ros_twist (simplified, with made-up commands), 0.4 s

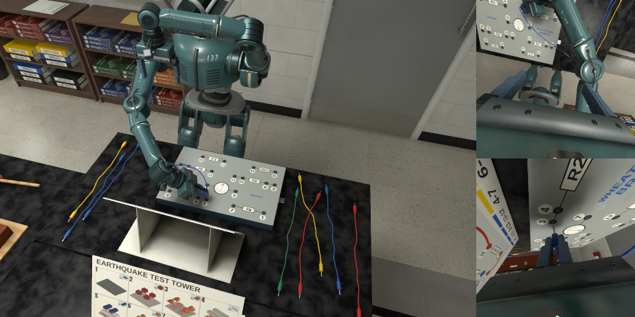R 510 144 887, -29 63 -72, -90 -43 -1, 12. L 349 -48 1260, 0 0 -100, 0 -100 0, 110. Base. Camera 1206 442 1883, -66 -16 -73, -26 97 2

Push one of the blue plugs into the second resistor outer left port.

right_twist: {linear: {x: 0.000, y: -0.005, z: -0.012}, angular: {x: 0.00, y: 0.00, z: 0.00}}
right_gripper: {position: 0.000}
left_twist: {linear: {x: 0.000, y: 0.000, z: 0.000}, angular: {x: 0.00, y: 0.00, z: 0.00}}
left_gripper: {position: 0.110}
cmd_vel: {linear: {x: 0.000, y: 0.000}, angular: {z: 0.000}}
